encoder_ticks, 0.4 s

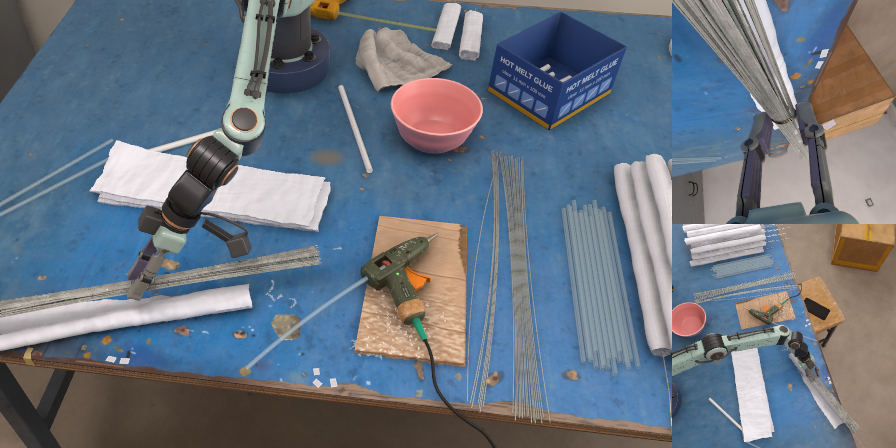R joints 57 78 -14 39 30 46 55, 163 -581 83, -36 -47 -81, 68 -72 12, 22. Camera 656 -923 786, -34 58 -74, 86 51 0
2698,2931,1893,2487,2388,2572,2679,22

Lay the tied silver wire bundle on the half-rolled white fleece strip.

2722,3009,1873,2389,2370,2596,2698,0
